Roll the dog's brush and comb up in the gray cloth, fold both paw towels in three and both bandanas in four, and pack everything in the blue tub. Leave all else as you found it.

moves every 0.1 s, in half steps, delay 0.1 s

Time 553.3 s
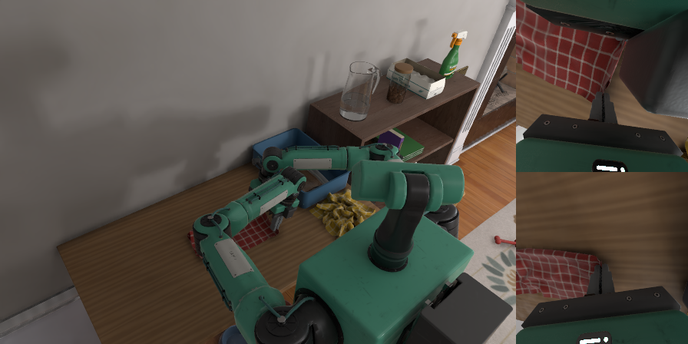C541 R513787524482597485576524560003e614722522 L525786500479597487576525560002e479721435

hold
L499498497
hold
L497498496
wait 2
R501498498
hold
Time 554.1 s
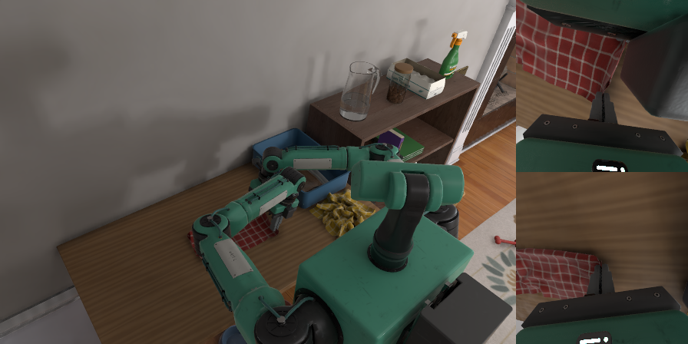C541 R513786524482597485576524560003e615722522 L525786500479597487576525560002e479721435

R499496497 L499496497
R496486495 L496486495
R490474493 L491474491499500497500
R484458487502500501500 L482460486498498495500
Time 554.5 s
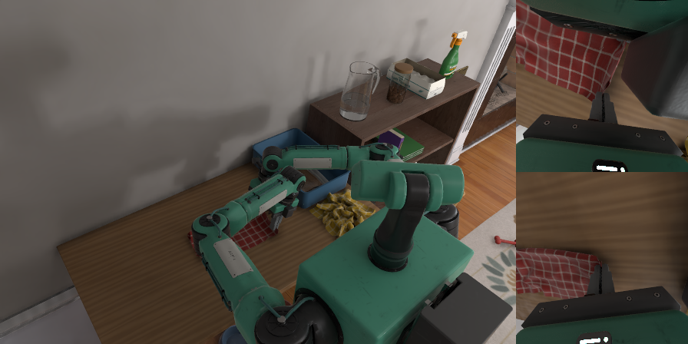C541 R513786524482597485576524560003e614722522 L525785500479597487576525560002e478720434

R475448483 L475450483498498495500e469476491
R470444480504500497500 L468444479501500494500e455474482
R465446475505500494500 L464446477504500493500e451478477
R462452474506500492500 L460454473505500491500e446484470
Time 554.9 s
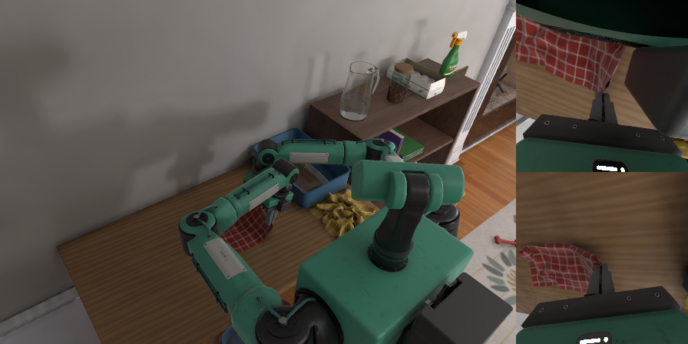C541 R507775520483598487577522560003e610718522 L519774496483598488577521560002e471716432

R458458472506500492500 L457458474505500491500
R456466471508500488500 L456466473508500488500
R455472470512500486500 L455472470510500485500
R452474466514500482500 L451476468511500483500
